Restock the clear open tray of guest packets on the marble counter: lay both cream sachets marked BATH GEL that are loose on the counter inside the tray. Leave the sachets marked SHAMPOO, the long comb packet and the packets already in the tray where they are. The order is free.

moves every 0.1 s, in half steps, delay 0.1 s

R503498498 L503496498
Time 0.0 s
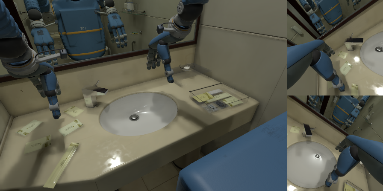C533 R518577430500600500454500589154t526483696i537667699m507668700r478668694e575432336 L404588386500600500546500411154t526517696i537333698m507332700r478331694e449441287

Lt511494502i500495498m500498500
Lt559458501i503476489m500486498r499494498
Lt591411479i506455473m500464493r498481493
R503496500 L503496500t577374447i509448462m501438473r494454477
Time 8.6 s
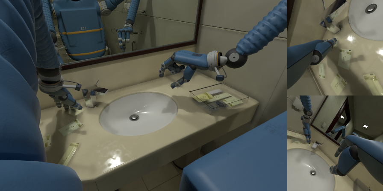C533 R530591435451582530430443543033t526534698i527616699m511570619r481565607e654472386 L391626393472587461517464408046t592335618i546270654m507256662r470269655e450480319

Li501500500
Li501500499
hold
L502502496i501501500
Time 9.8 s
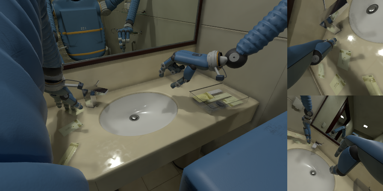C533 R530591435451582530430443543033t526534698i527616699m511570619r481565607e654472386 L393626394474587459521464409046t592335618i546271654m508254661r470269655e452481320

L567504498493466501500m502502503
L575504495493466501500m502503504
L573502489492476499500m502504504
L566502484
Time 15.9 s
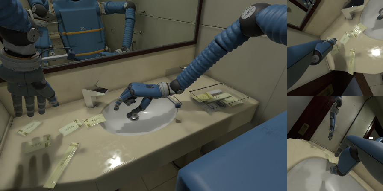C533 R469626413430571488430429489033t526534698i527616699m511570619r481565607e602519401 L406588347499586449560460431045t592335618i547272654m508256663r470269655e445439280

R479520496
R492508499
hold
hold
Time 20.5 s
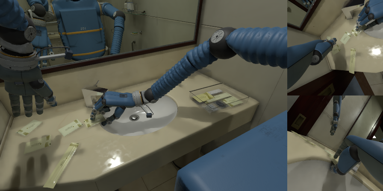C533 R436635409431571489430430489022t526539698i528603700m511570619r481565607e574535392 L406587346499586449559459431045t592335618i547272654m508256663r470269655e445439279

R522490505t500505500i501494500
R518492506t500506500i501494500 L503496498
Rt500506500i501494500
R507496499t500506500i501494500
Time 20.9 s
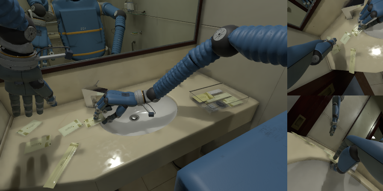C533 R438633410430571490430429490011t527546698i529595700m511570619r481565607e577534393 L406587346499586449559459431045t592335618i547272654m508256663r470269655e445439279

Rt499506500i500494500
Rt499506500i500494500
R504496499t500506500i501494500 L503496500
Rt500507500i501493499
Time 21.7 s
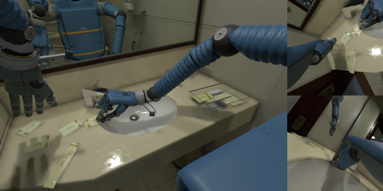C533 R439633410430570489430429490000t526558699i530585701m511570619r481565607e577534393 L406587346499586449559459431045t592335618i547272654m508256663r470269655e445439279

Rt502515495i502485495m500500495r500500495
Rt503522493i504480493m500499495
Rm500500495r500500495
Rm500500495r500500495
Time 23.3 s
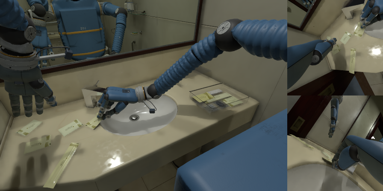C533 R439627410430571490430429490000t520553700i532576698m511572601r481569590e580528395 L406587346499586448559459431045t592335618i547272654m508256663r470269655e445438279

R546386507e547412514
R555396508
R557412508 L504496499
R548436506
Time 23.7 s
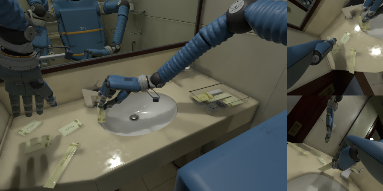C533 R445610411430571491430429490000t519553700i532576698m511572601r481569590e588513397 L406587346499586448559459431045t592335618i547272654m508256663r470269655e445439279

R531462504
hold
hold
R503496498
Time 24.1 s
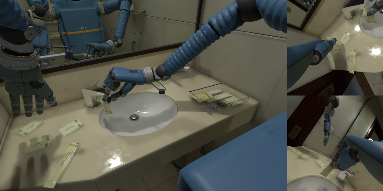C533 R450602412430571490430429490000t519553700i532576698m511572601r481569590e593505398 L406587346499586448559459431045t592335618i547272654m508256663r470269655e445439279

R503496498
L503496498
hold
hold
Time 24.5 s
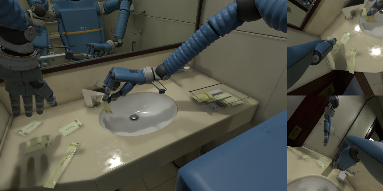C533 R450602412430571489430429490000t519553700i532576698m511572601r481569590e593505398 L406587346499586449559459431045t592335618i547272654m508256663r470269655e445438279

hold
hold
hold
hold
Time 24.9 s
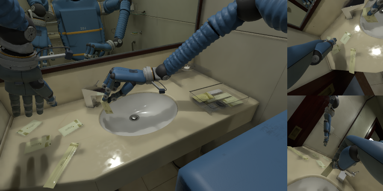C533 R450602412430571489430429490000t519553700i532576698m511572601r481569590e593505398 L406587346499586449559459431045t592335618i547272654m508256663r470269655e445438279

hold
hold
hold
hold
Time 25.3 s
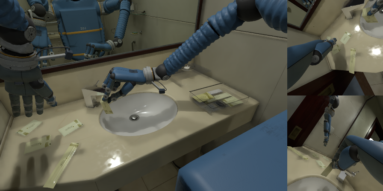C533 R450602411430571489430429490000t519553700i532576698m511572601r481569590e593505398 L406587346499586449559459431045t592335618i547272654m508256663r470269655e445438279

hold
hold
hold
hold
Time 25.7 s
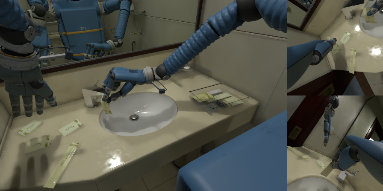C533 R450602412430571489430429490000t519553700i532577698m511572601r481569590e593505398 L406587346499586449559459431045t592335618i547272654m508256663r470269655e445438279

hold
hold
hold
hold
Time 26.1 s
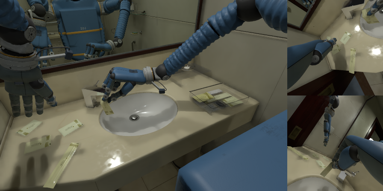C533 R450602412430571489430429490000t519554700i532577699m511572601r481569590e593505398 L406587346499586449559459431045t592335618i547272654m508256663r470269655e445438279

hold
hold
hold
hold
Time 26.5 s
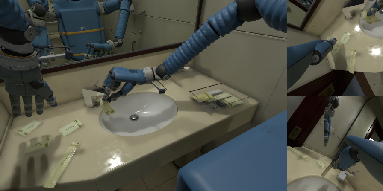C533 R450602412430571489430429490000t519554700i532577699m511572601r481569590e593505398 L406587346499586449559459431045t592335618i547272654m508256663r470269655e445438279

hold
hold
hold
hold
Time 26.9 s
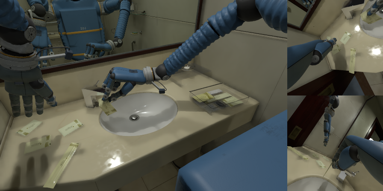C533 R450602412430571489430429490000t519554700i532577699m511572601r481569590e593505398 L406587346499586449559459431045t592335618i547272654m508256663r470269655e445438279

hold
hold
hold
hold
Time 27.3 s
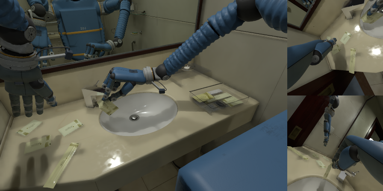C533 R450602412430571489430429490000t519554700i532577699m511572601r481569590e593505398 L406587346499586449559459431045t592335618i547272654m508256663r470269655e445438279

hold
hold
hold
hold
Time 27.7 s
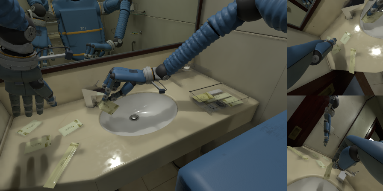C533 R450602412430571489430429490000t519554699i532577699m511572601r481569590e593505398 L406587346499586449559459431045t592335618i547272654m508256663r470269655e445438279

hold
hold
hold
hold
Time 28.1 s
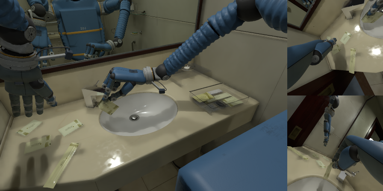C533 R450602412430571489430429490000t518555699i532578699m511572601r481569590e593505398 L406587346499586449559459431045t592335618i547272654m508256663r470269655e445438279

hold
hold
hold
hold
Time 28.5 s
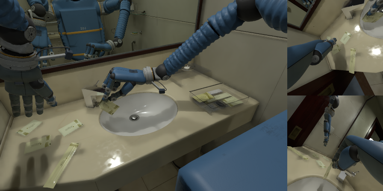C533 R450602412430571489430429490000t518555699i531578699m511572601r481569590e593505398 L406587346499586449559459431045t592335618i547272654m508256663r470269655e445438279

hold
hold
hold
hold
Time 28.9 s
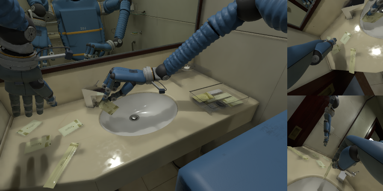C533 R450602412430571489430429490000t518555699i531578699m511572601r481569590e593505398 L406587346499586449559459431045t592335618i547272654m508256663r470269655e445438279

hold
hold
hold
hold
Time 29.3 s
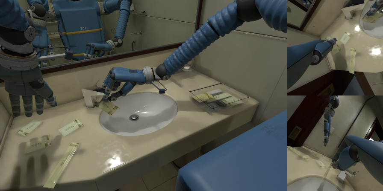C533 R450602412430571489430429490000t518555699i531578699m511572601r481569590e593505398 L406587346499586449559459431045t592335618i547272654m508256663r470269655e445438279

hold
hold
hold
hold
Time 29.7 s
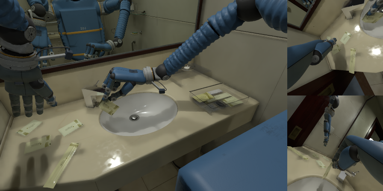C533 R450602412430571489430429490000t518555699i531578699m511572601r481569590e593505398 L406587346499586449559459431045t592335618i547272654m508256663r470269655e445438279

hold
hold
hold
hold
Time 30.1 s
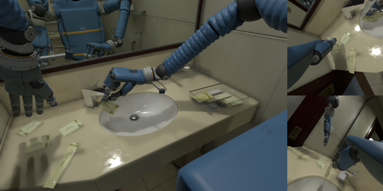C533 R450602412430571489430429490000t517555699i531578699m511572601r481569590e593505398 L406587346499586449559459431045t592335618i547272654m508256663r470269655e445438279

hold
hold
hold
hold
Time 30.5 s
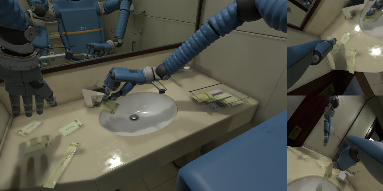C533 R450602412430571489430429490000t517555699i531578699m511572601r481569590e593505398 L406587346499586449559459431045t592335618i547272654m508256663r470269655e445438279

hold
hold
hold
hold
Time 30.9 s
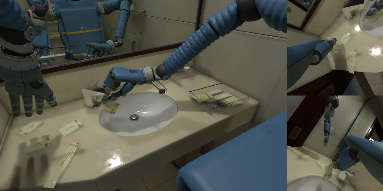C533 R450602412430571489430429490000t517555699i531578699m511572601r481569590e593505398 L406587346499586449559459431045t592335618i547272654m508256663r470269655e445438279

hold
hold
hold
hold
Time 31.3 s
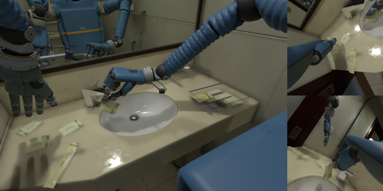C533 R450602412430571489430429490000t517555699i531578699m511572601r481569590e593505398 L406587346499586449559459431045t592335618i547272654m508256663r470269655e445438279

hold
hold
hold
hold
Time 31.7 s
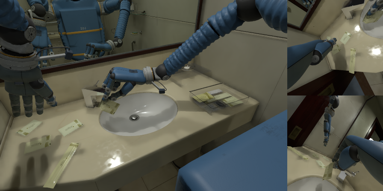C533 R450602412430571489430429490000t517555699i531578699m511572601r481569590e593505398 L406587346499586449559459431045t592335618i547272654m508256663r470269655e445438279

hold
hold
hold
hold
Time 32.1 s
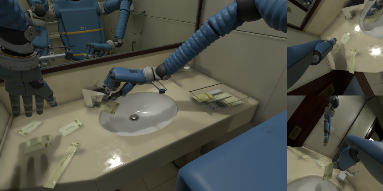C533 R450602412430571489430429490000t517555699i532578699m511572601r481569590e593505398 L406587346499586449559459431045t592335618i547272654m508256663r470269655e445438279

hold
hold
hold
hold
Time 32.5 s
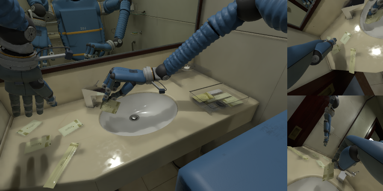C533 R450602412430571489430429490000t515555699i532575698m511572601r481569590e593505398 L406587346499586449559459431045t592335618i547272654m508256663r470269655e445438279

hold
hold
hold
hold
